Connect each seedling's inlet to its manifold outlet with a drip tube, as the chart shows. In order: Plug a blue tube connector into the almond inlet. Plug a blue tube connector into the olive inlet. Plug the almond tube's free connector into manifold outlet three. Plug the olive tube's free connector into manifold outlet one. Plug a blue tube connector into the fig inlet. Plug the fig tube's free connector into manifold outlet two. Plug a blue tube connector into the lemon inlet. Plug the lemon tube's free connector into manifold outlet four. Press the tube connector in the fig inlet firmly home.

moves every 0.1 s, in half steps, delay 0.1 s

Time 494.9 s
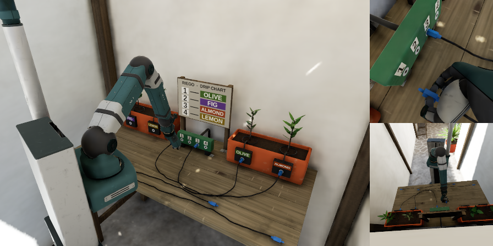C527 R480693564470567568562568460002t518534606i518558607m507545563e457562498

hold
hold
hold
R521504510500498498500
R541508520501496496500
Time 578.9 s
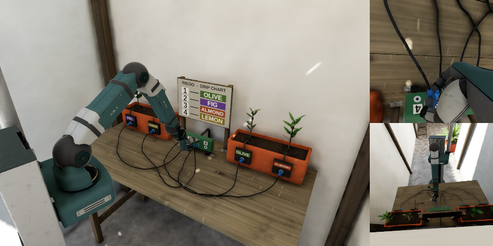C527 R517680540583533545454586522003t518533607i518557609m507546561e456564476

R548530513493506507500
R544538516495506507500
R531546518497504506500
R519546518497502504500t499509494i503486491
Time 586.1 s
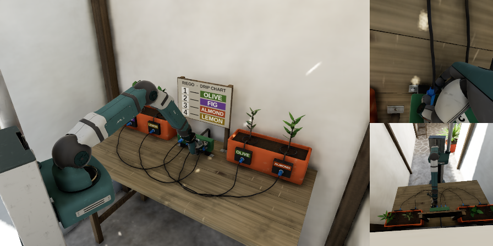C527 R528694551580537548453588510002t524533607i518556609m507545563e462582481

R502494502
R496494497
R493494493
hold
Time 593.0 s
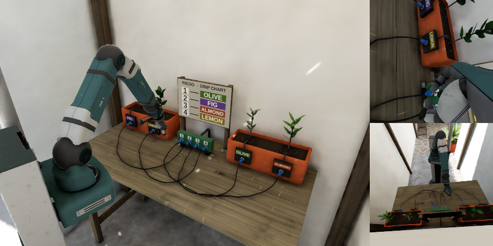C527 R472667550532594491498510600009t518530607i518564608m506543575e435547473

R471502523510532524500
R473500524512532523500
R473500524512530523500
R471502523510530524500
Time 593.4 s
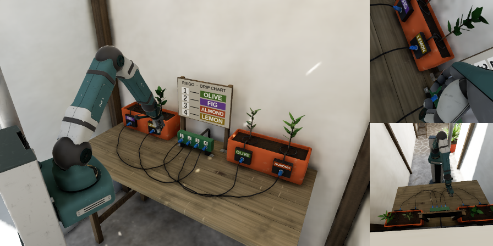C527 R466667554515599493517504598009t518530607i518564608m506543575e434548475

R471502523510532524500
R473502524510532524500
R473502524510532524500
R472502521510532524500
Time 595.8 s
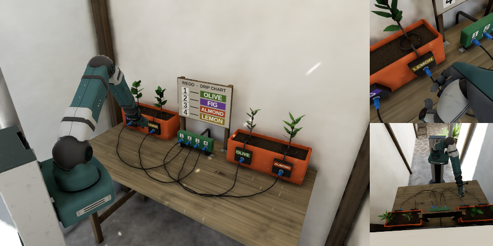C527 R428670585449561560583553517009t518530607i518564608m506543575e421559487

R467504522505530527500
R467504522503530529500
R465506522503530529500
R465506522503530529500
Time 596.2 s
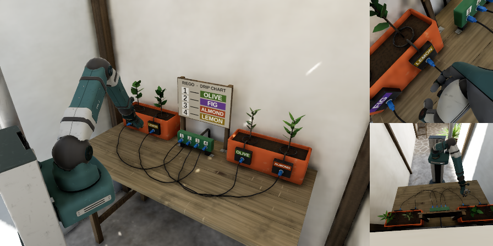C527 R420671591453548574571570500009t518530607i518564608m506543575e417562490

R465504522503530529500
R465502522501530529500
R465504522501530529500
R463506526501530527500
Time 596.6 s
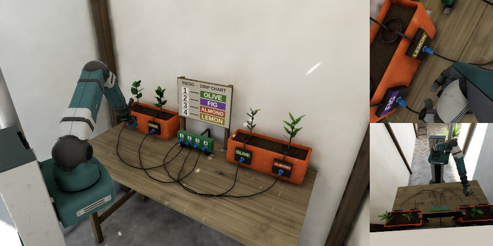C527 R413671596462538584554583487009t518530607i518564608m506543575e413566492

R458514527501528527500
R452524530501526527500
R454540530500518520500
R458550529
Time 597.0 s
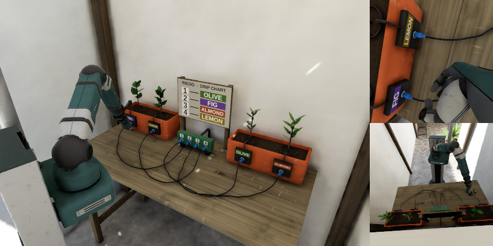C527 R406674601471531590536591480009t518530607i518564608m506543575e409570495

R474536518499500504500
hold
hold
hold
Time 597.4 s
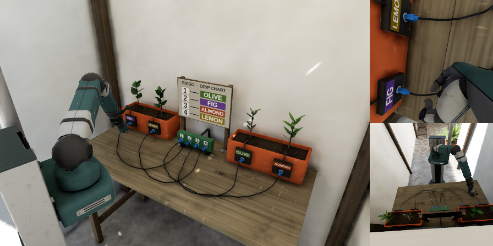C527 R401680605473530591531593478009t518530607i518564608m506543575e406578498

B501500501
B510500506
R500500498 B523500514
B533501520
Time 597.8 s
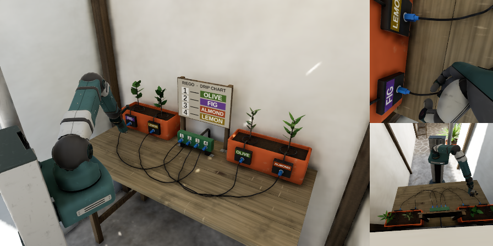C527 R400680605472530591531593479009t518530607i518564608m506543575e407578499

B532501519
B519500511
hold
hold
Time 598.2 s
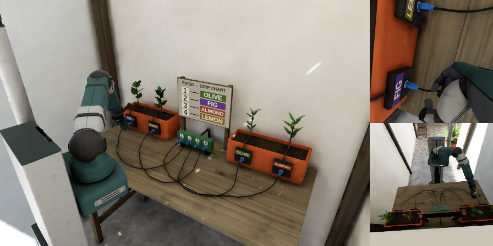C527 R400681614468531590532593480009t518530607i518564608m506543575e411578507

hold
hold
hold
hold
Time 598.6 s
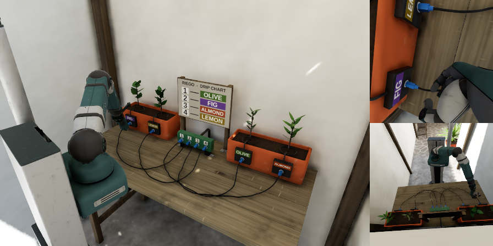C527 R400681613468531590532593480009t518530607i518564608m506543575e411578507

hold
hold
R510524514500502500500
R517546530500504500500
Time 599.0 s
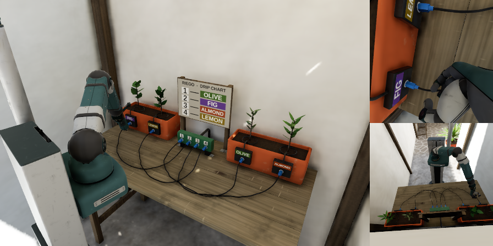C527 R400681613468530590532593480009t518530607i518564608m506543575e411578507

R516558544
R509548550
R499536549
R494524544
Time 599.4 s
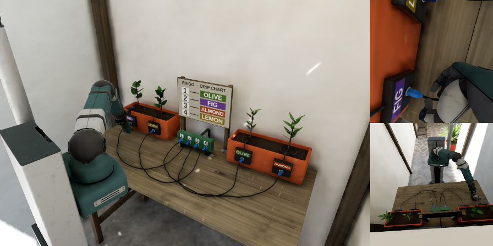C527 R402690621469531590532592479009t518530607i518564608m506543575e412592510

R493512527
hold
R500498502
Rt500505500i500495500
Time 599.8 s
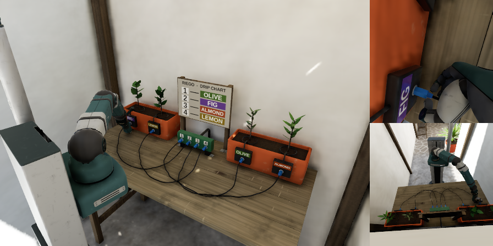C527 R401694627469531590532593479009t518530607i518564608m506543574e411602512

hold
Ri501495500
Rt500500499i501495500
Rt500497500i501495500
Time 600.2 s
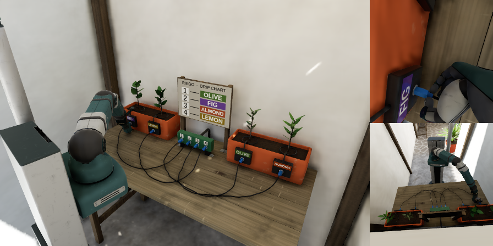C527 R401694627469530590532593480003t518534607i518560608m506543574e411602512

Ri500497500
Rt500503499i500496498m500500499
Rt501507497i501494496m500500497
Rt501510496i502492495
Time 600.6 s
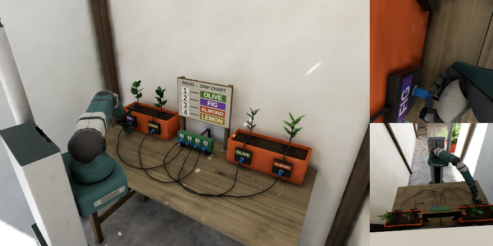C527 R401694627469531590532593479003t518532607i518557608m506543574e411602512

Rt501508497i502493496m500500497
Rt501508496m500500497
R504498503i501492495m500500497
R505498507t501509495i501491494m500500497
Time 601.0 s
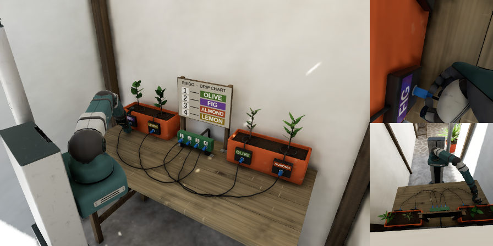C527 R401694627469530590532593479002t518533607i519557609m506543571e411602512

R506500509t501510495i501490494m500500497
R506500509i502489494m500500497
R507498507500500500500t502510496m500500497
R507496507m500500497
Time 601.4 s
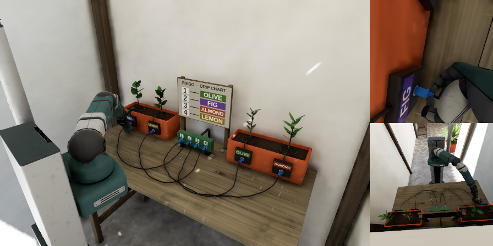C527 R401694628469531590532592479000t517535606i519555607m506543566e412603512

Rm500501498
R507494507
R506494503
R502494498
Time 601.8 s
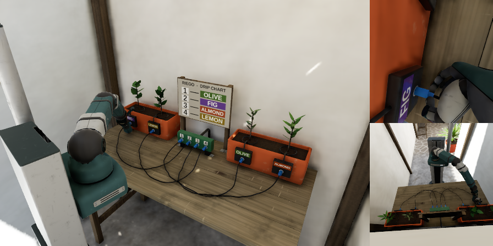C527 R401694628469531590532592479000t516536606i521556608m506544564e412604512

hold
R502496498t502510495i500489494m500501499
R500496500
R502496500
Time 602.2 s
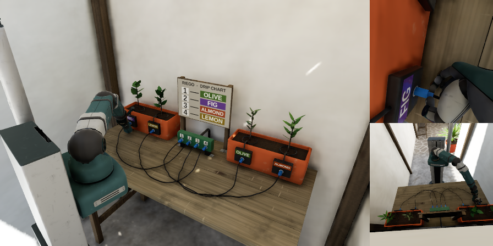C527 R401694627469531590532592479000t517536606i521556608m506545564e412603512

hold
Rt502507496i500494495m500499502
Rt501500499i499502498m500498507
Rt501495500i498508500m500499507
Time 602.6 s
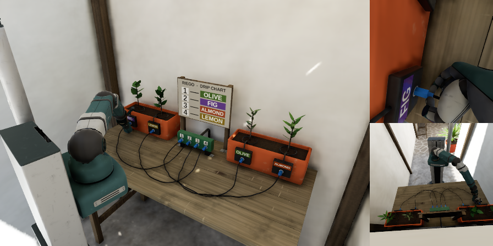C527 R401694628469531590532592479000t516536606i519555608m506545564e412603512

Rt501494500i499509500
Rt501493501i499508501m500500504
Rt501497500i500503500m500500505
Rt500499500m500500507
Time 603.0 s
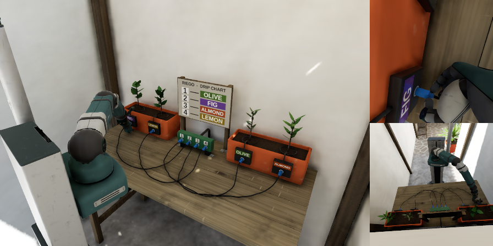C527 R402694628469531590532593479009t517530606i518564608m506544570e412603512

R501498496t500501500i500499500m500500507
R506494481
R509484461
R504466446m499500500
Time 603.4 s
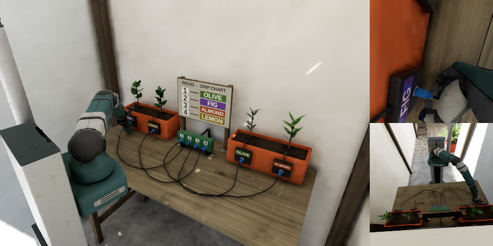C527 R402693626469531590532593479009t518530606i518564608m506543578e412600512

R493448440m500499498
R483438438500498500500
R479436437500496500500m500500498
R477438437500496500500
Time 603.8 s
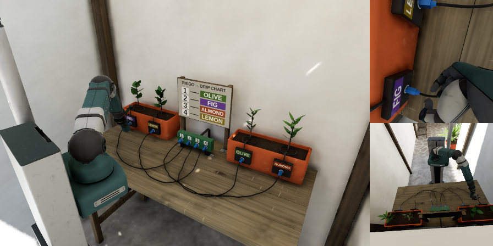C527 R401682613468530590532593480008t518530607i518564608m506543577e411577506

R477440435498496500500m500501499
R479446439498494500500m500501499
R481454448
R487472469m500500499
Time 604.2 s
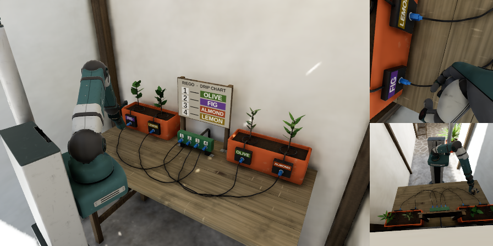C527 R397672601466530589532593481009t517530607i518564608m506543575e410565500

hold
R498500500
hold
hold
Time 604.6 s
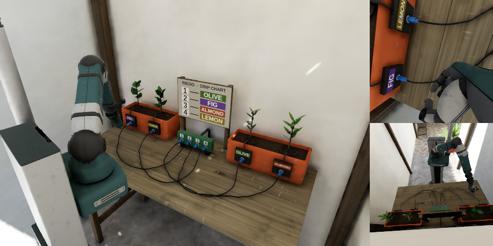C527 R395669597465531589532593481009t517530607i518564608m506543574e409560497

hold
hold
hold
hold
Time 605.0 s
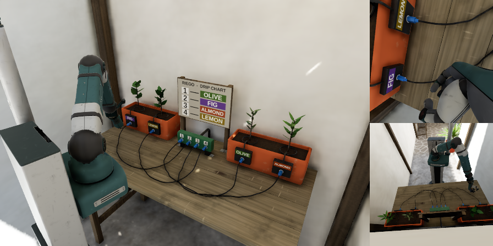C527 R395669597465531588532593481009t517530607i518564608m506543574e409560497

hold
hold
hold
hold
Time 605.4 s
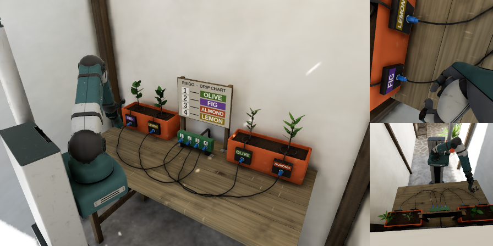C527 R395669597465531588532593481009t517530607i518564608m506543574e409560497

done
